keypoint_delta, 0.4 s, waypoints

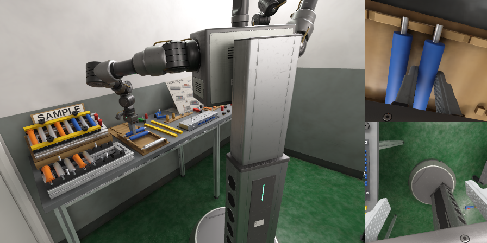R 430 103 1118, 0 100 0, 92 0 -40, 110. L -352 478 1057, 0 100 1, -69 -1 72, 24. Base. Camera 525, -3 38 93, 100 7 0

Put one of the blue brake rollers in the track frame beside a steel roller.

R501500499499500500499500500 L487410457501501486498501512 B500500500
